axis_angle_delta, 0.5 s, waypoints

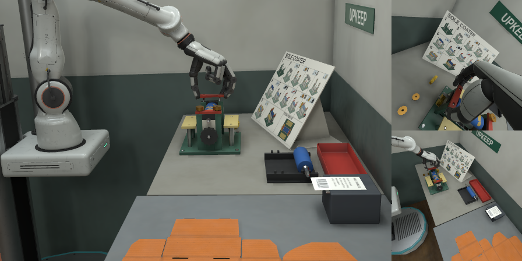R 578 148 163, 0 -1 -100, 100 10 0, 72, tips 21 18 177, 33 106 177, 9 118 179, -14 59 81, -31 59 73. Base. Camera 669 -1569 532, -9 96 -28, 100 8 -5

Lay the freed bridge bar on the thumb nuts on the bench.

position: -3.9 7.0 -3.9; rotation: -0.55 0.43 0.71 0.1; gripper: 5.7; thumb: 0.1 1.5 -0.1; index: 0.0 0.0 0.0; middle: 0.0 -1.1 -0.2; ring: -0.1 0.2 -0.1; little: 0.0 0.0 -0.1
base: 0.0 0.0 0.0
